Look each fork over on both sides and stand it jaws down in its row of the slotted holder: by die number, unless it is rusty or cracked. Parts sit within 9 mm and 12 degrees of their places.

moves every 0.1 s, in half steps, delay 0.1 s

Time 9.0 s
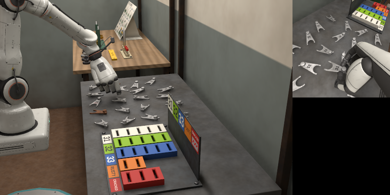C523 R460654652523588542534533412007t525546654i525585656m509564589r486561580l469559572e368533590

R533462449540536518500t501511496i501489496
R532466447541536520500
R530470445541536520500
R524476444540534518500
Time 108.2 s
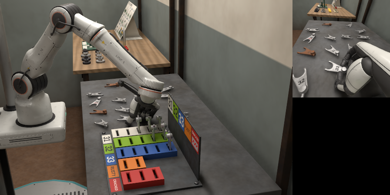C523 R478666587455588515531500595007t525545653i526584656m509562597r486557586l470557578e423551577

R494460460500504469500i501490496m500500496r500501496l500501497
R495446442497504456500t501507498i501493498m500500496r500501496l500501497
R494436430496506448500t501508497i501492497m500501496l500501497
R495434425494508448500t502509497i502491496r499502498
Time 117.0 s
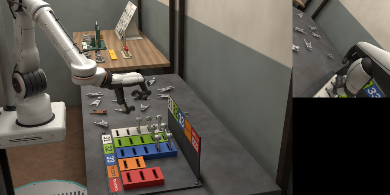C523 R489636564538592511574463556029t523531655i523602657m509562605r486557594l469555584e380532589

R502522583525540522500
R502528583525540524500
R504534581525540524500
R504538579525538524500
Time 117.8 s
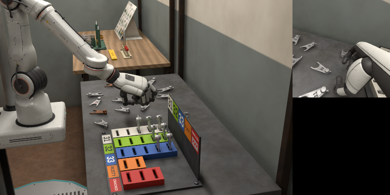C523 R490652600514594532599488491029t523531655i523602657m509562605r486557594l469555584e370531598

R506532550517524513500
R504522528509514506500
R502512510505506503500
hold
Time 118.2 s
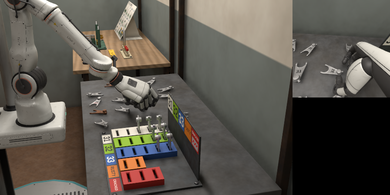C523 R491658610512591540596499474029t523531655i523602657m509562605r486557594l469555584e375531597

R500496500
hold
hold
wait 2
R500500498
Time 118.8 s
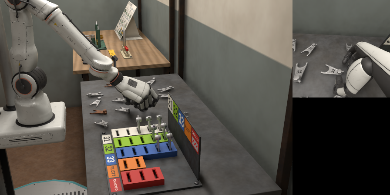C523 R491658610511591540596500474029t523531655i523602657m509562605r486557594l469555584e375531597

R502500498
hold
hold
hold
R499508504t501505499i501495499
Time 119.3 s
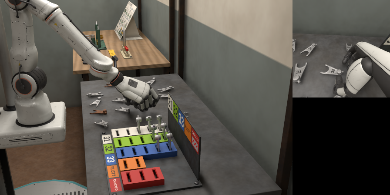C523 R491658610511591540596500474029t523531655i523602657m509562605r486557594l469555584e376531597

R500518510500502500500
R500526512t500504499
R500530512t500504500i500495500
R502526512t500504500i500495500
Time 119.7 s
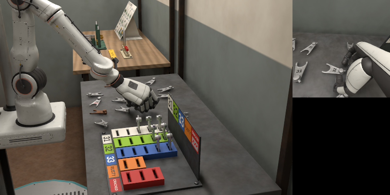C523 R492662611512591540596500473023t524536655i524598657m509562605r486557594l469555584e379532597

R502518508i500495500
Rt501503500i501495500
Ri501495500
R498504500t500502500
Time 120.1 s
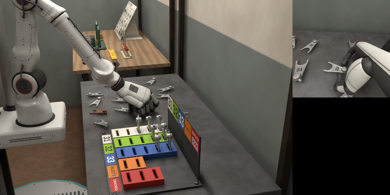C523 R492665613512591540596499473016t525539654i524592656m509562605r486557594l469555584e383532597

Rt499503500i500496500
Rt499503501i500496501
Rt499503501i500496501
Rt499504501i500496501
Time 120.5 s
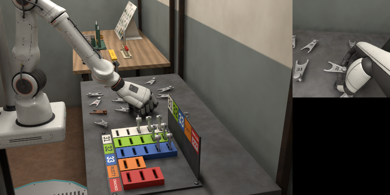C523 R492666613512591540596499473011t525542654i525587656m509562605r486557594l469555584e383532597

Rt499501500i500499500
Rt500505498i501495497m500500497r500501497l501500498
Rt500509496i501492495m500500495r500500496l501501496
Rt500510496i502490495r500500496
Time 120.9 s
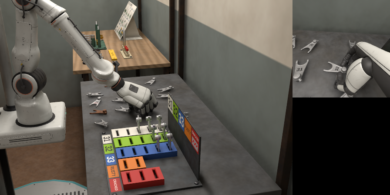C523 R492666613512591540596499473008t525544654i526585656m509562603r486557592l470556583e383532597

Rt500511497i502490496m500500495r500500496l501501496
Rm500500496r500500496l501501497
Rm500500496r500501496l501501497
R500500498m500500496r500501496l500501497
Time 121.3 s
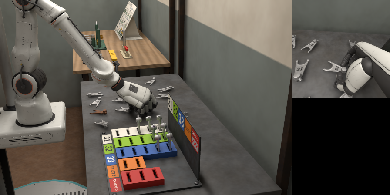C523 R492666613512591540596500473007t526544654i526584656m509562597r486557587l470557578e383532597

R504488497499498496500m500500496r500501496l500501497
R507472493494494491500m500500496r500501496l500501497
R512444479484488483500t500509497i501492497m500500496r500501496l500501497
R516426466476482474500t501507497i501493497m500501497l500501497
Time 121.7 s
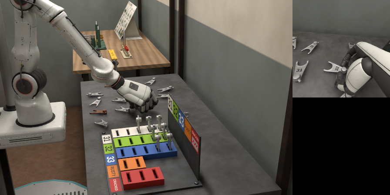C523 R493662612514592538597495476007t525545654i526584656m509562592r486558582l470558575e381532597

R520422457472478471500t501509496i501492496m500502498r499502498
R523428451469476469500t501510496i502491496m500502498
R528434445467476470500i502490496r499502499
R531442443465478470500t501512496i502489496
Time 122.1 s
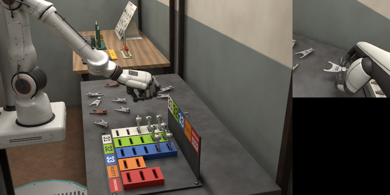C523 R499646601530593521595470497008t525545654i526584656m509564589r486560580l469559572e370531598

R538444445467482468500
R543442451467482466500
R547436458469484465500
R546432464469486465500
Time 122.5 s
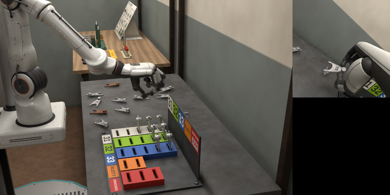C523 R509633589550587503584450521008t525545655i526584657m509564589r486561580l469559572e370531598

R544428465466488464500
R540430464466490462500
R535434458466492462500
R531440453466494464500
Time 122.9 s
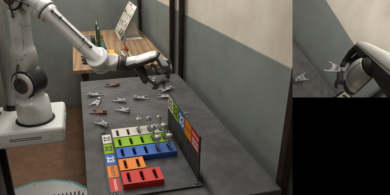C523 R519617581572569489566438542008t525545655i526584657m509564589r486561580l469559572e372531597

R530452445464494464500
R528468437462494465500
R523490430461492469500
R515510430464492473500
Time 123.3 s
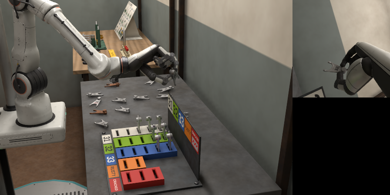C523 R526606568588543477547438563008t525545655i526584657m509564589r486561580l469559572e380532594

R505514444473494479500
R501508465485498487500
R499502484493500493500
hold
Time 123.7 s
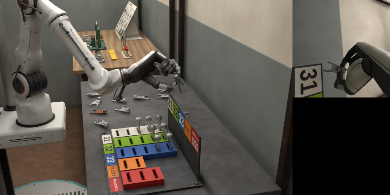C523 R528607557593526475536444575008t525545655i526583657m509564589r486561580l469559572e391535585

hold
hold
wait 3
R498500502
hold
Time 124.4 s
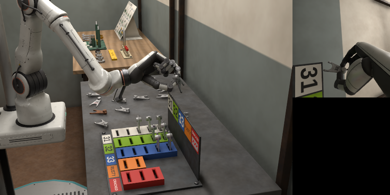C523 R528607557593526474536444575008t525545655i526583657m509564589r486561580l469559572e392535585

R498498500t502512494
hold
R496496499
R489490494498498502500
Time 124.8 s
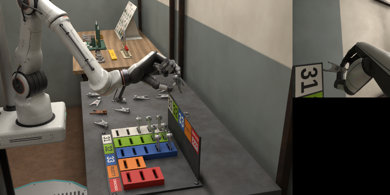C523 R528607557593526474536444575008t526545655i526584657m509564589r486561580l469559572e392535585

R478482484495494503500
R464474473487484507500
R452476463482474510500
R440484453476468513500
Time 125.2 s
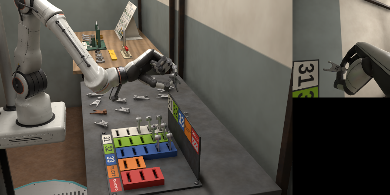C523 R524604554594527478533449579008t526545655i526584657m509564589r486561580l469559572e388534585

R435496450473466518500
R435510448471464518500
R435526448469464518500
R439546451471464518500
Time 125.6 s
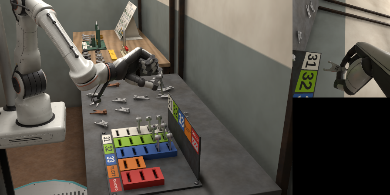C523 R510604544594535496515469594008t526545655i526584657m509564589r486561580l469559572e387534580

R446560456473464518500
R456578462475470517500
R464592471478476515500
R474598483487484509500
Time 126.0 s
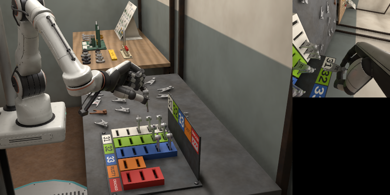C523 R497617535588546511493490599008t526545655i526584657m509564589r486561580l469559572e392539569

R484596489495494505500
R491576496496498503500
R494546501
R496522503
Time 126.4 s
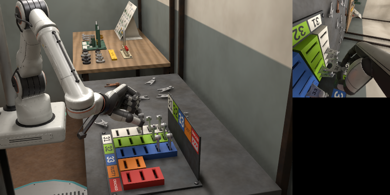C523 R493637532585550516485495599008t526545655i526584657m509564589r486561580l469559572e397544560

hold
hold
Rt499509496i501493497r500501499
Rt499506497i501495498
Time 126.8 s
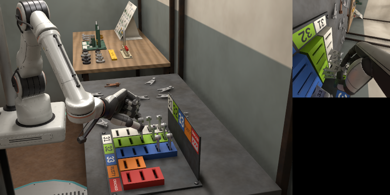C523 R493640532585550515485496599008t526545655i526584657m509564589r486561580l469559572e398545559

R501502504494498499500
R503506505487494498500t500506498
R501508504490494500500
R500508502t500508497i501493497
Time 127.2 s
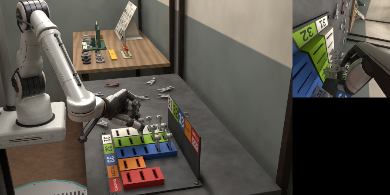C523 R493641533585551515483500599008t525544654i526584657m509564589r486561579l469559572e398544560

R498510502t501509496i501492496
R498510502t501510496i501491496
R498508502t501511495i502490495
R498508500t501513495i502489495
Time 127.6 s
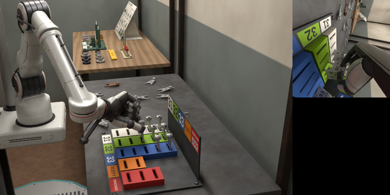C523 R493643533585551515482502598008t525544654i525584657m509564589r486561579l469559572e399545559

R498510500
R500510502
R500510502
R498508502
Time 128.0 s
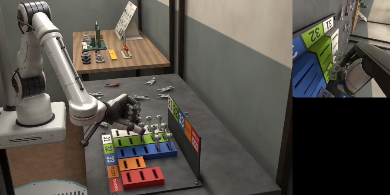C523 R493646533585551515482502598008t525545655i525584657m509564589r486561579l469559572e400546558

R498508500
R498508500
hold
R498500502
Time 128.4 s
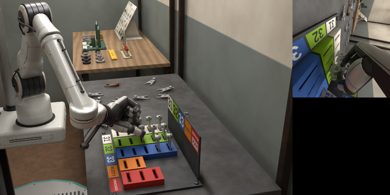C523 R493648533585551515482502598008t525545655i525584657m509564589r486561579l469559572e400546557

hold
hold
R500500500t501510496i502491496
Rt500504498i501496498
R498500502t500499500i500501500
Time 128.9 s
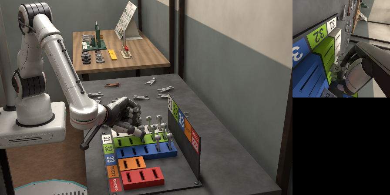C523 R493649533585551515482502598008t525545655i526584657m509564589r486561579l469559572e400547557

R498498502
Rt500498500i499501500
Rt500498500i500502500
Rt500495500i500505499m500500501r500500501l500500501
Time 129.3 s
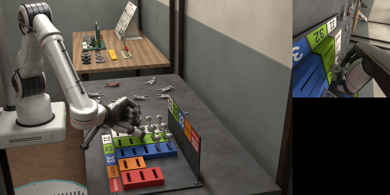C523 R493649533585551515482502598011t525543655i525586657m509564589r486561579l469559572e400547557

R496496501t499490501i499513499m500499507r500499502l500499502
R485484499t498488504i498515500m500499508r500497509l501497508
R474474501500502502500t498493501i498511501m500499508r500498506l501498505
R461466518506506511500m500500508r500498509l501498508
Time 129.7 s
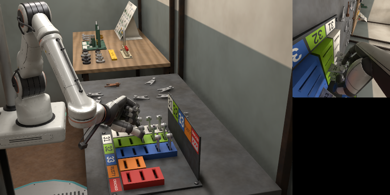C523 R491646532585551515482502598028t524532657i524600657m509563596r486559585l469557577e399546558

R453468540511510524500m500499507r500499507l501499506
R462480567514516538500m500499506
R476494586515522546500m500499504
R486502595514526550500r500500501l500500501
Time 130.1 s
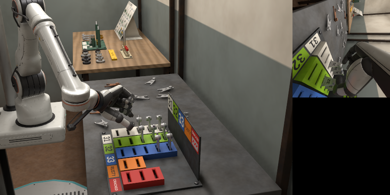C523 R483642542573567511493491599029t523531656i523602657m509562604r486557593l470556584e392539568

R490504594512526551500
R494508595512524549500
R498514592514526548500
R500520590516526548500
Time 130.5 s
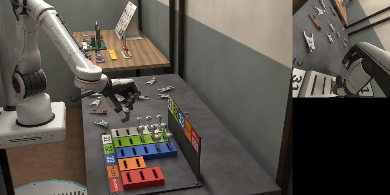C523 R479645562545589505518485597029t523531656i523602657m509562605r486557593l470555584e386534583

R500524590518524547500
R499526588518522547500
R500526584518522547500
R500524582520524547500
